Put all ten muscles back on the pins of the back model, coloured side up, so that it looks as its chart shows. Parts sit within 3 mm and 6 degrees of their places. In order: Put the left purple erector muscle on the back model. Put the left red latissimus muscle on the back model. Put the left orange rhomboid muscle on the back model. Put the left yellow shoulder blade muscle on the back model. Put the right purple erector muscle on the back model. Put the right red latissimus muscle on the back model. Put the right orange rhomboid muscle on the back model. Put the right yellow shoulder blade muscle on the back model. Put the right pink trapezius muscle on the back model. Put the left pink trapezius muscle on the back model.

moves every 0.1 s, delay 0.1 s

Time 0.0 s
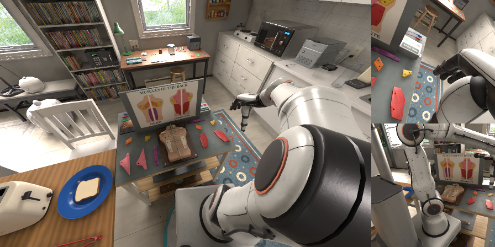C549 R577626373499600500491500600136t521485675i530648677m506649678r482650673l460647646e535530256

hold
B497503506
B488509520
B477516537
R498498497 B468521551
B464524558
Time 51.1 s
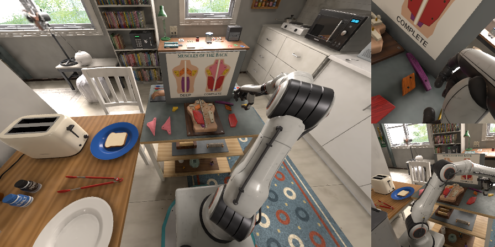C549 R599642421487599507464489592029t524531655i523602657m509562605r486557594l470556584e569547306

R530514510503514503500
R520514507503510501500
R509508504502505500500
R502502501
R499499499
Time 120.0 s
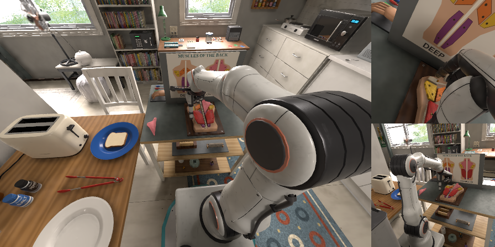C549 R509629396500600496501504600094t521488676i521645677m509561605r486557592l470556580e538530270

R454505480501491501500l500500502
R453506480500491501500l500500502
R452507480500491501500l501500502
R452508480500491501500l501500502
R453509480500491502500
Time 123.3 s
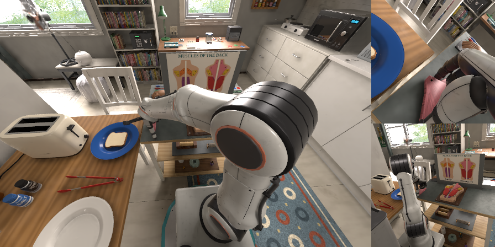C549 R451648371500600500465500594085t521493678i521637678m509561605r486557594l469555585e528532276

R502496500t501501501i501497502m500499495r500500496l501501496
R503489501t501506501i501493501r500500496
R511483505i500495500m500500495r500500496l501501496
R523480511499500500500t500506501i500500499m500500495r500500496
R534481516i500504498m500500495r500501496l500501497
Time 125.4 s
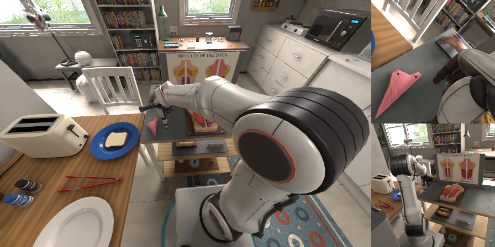C549 R468637379500600498464502593079t521497678i521635679m509562605r486557594l469556585e534531271

R490502493i500506498
R487502492
R485503491501500501500t500499500
R483504490
R482505489
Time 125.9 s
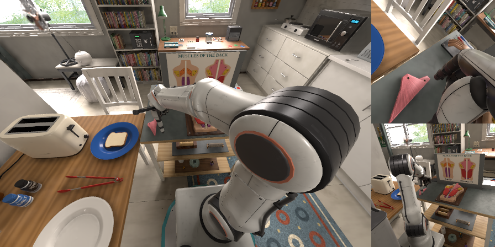C549 R461638376500600499465501594091t521488676i521639679m509562605r486557594l470555585e533531271

R483506490
R485507491500500500500
R489507493
R494506495
R497505497
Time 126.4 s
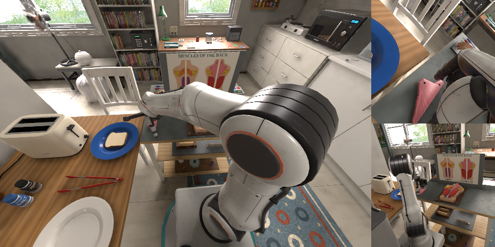C549 R453642371500600499465501594091t521488676i521638679m509562605r486557594l470555585e530531273

R499503499
hold
hold
R502501500501500500500
R502504500
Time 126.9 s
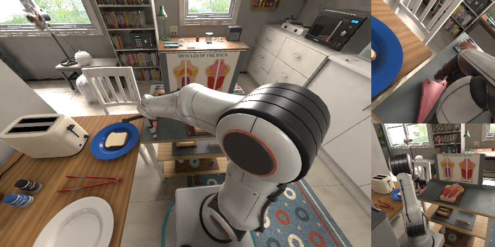C549 R452644371500600499465501594091t521488676i521638679m509562605r486557594l470555585e530531274

R502506500
R502507500
R501506500
Rt500503500i500502499
R501501499t500509500i500497499
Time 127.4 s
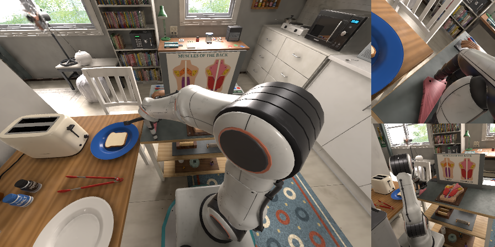C549 R452647371500600500465500594091t521488676i521638679m509562605r486557594l470555585e529532275

R501501499500501500500t500512500i500493499
Rt500501500i500501499
Rt501502502i500498502m500500498r500500498l500501498
Rt501503502i500497502m500499495r500500496l501500496
Rt501506501i500494502r500500496l501500496
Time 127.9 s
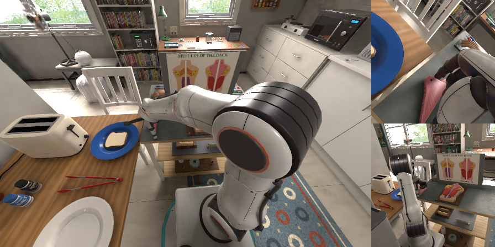C549 R452648371500600500465500594086t521493677i521639678m509562605r486557594l470555584e528532275

Ri500494501m500500495r500500496l501501496
Rm500500495r500500496l501501496
Rt500505501r500500496
Rm500500496r500501496l500501497
Rm500501496r500501496l500501497
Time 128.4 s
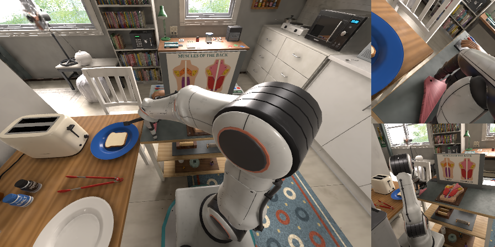C549 R452648371500600500465500594084t521494677i521638679m509561597r486557587l471556578e528532275

R502499500
R503493500m500501497r499502498l500501498
R505486501
R515480507
R528479513m500501500r500502499
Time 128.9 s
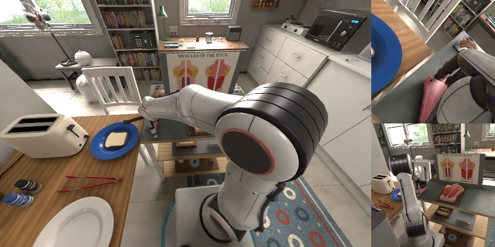C549 R453645371500600500465500594085t521494677i521638679m509563592r486559582l469558574e530531274

R538481518499500500500
R543484521499500499500
R545487521499500499500
R545487522499500499500
R545488522
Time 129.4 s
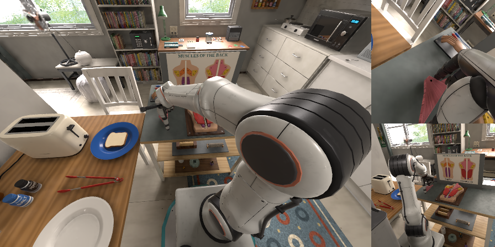C549 R472636381500600499465501594085t521494677i521638679m509564592r486560582l469558574e536530270

R545490521499500498500
R547491522
R545491522
R546491522499501499500
R546492522499501498500
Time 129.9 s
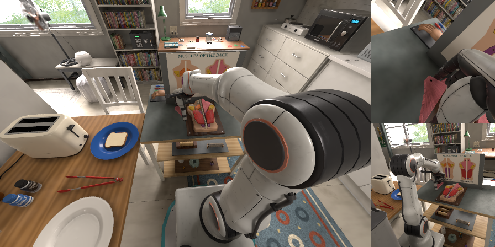C549 R499630394501600497465504594085t521494677i521638679m509564592r486560582l469558574e537531273

R545494522499500498500
R543497520
R536501516
R526505512
R513504506
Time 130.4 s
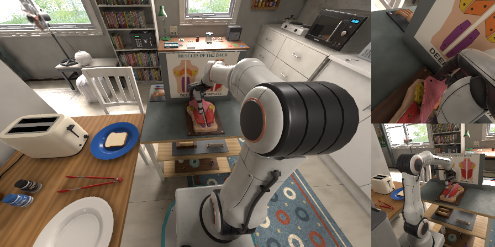C549 R520628405502600495465506593085t521494677i521638679m509564592r486560582l469558574e539532280

hold
R500499499500500499500
R500499499500500499500
hold
Rt499505501i501494501
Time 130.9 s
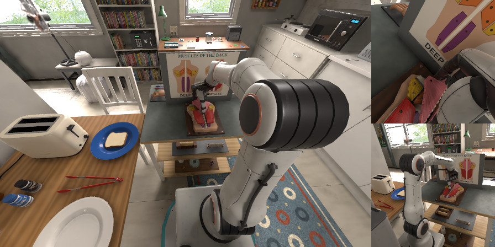C549 R523630406503600495465506594085t521494677i521638679m509564592r486560582l469558574e539532282

R500500499500500499500
R499501500500499499500
R499503500
R500504499
R500504499
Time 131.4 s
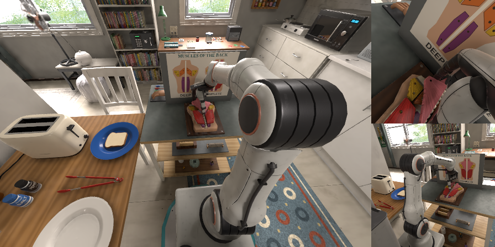C549 R523631407504600495464507593085t520493677i522637679m509564592r486560582l469558574e539532283

R500504499
R500504499
R501503499
R501502499
hold
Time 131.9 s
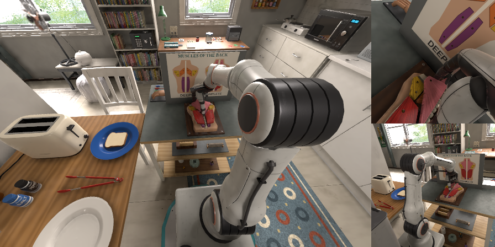C549 R523633407504600495464507593085t520494677i522637679m509564592r486560582l469558574e539532283

hold
R500499499
Rt501505501i499495501
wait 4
Rt501503500i500497500
Rt500501500i500499500
Rt500499500i500501500
R501497499t500498500i500502500
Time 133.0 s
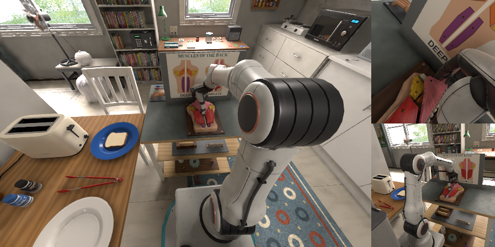C549 R523633406504600495464507593086t521493677i521637679m509564592r486560582l469558574e539532283

R501492499t500498500i500502500
R502486496501501500500t500497500i500502500m500500501r500500501l500500501
R508480488501506500500i500503499m500499507r500500504l500499502
R515476479501511501500t500498500i500503499m500498510r500497508l501496505
R520473472501514501500t501499500i500503499m500499510l501497505
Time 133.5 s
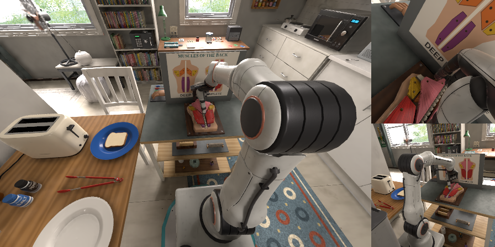C549 R525627403504600496470505595091t521489677i521640679m509563596r486560584l469558576e540531274

R522472468501515501500m500500506r499500504l501498504
R523471466501516500500m500500503r500500503l501500502
R524472466501517500500i500504499m500500502r500500503l501500503
R524473467501516500500i500504499
R523473468501515500500r500499502l500500502
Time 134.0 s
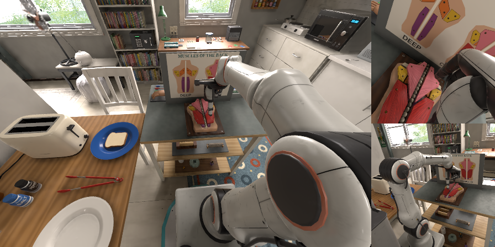C549 R536613388500600499497501600092t521488676i521641678m509562604r486558591l470555581e539530254

R519478474500513499500l500501502
R514484481499510499500r500499501
R507492490
R502498497498501499500
hold
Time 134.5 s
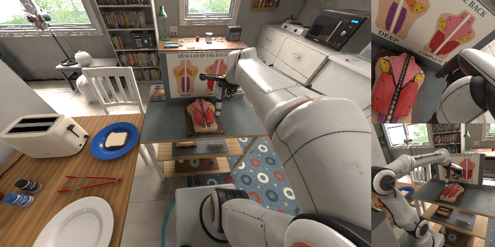C549 R545603376499600501518499598094t521488676i521645677m509562605r486557594l470556584e538533239

R500500500
R500500500500500500500
hold
hold
hold
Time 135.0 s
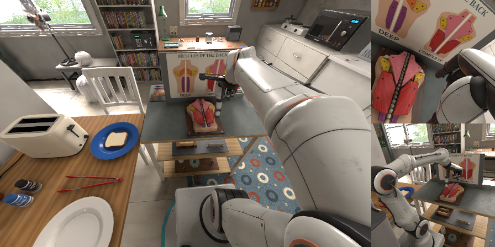C549 R545603376500600500518500598094t521488676i521645677m509562605r486557594l470556584e538533239

hold
hold
hold
hold
hold
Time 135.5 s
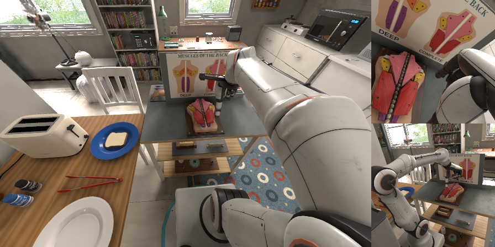C549 R545603376500600500518500598094t521488676i521645677m509562605r486557594l470556584e538533239

done
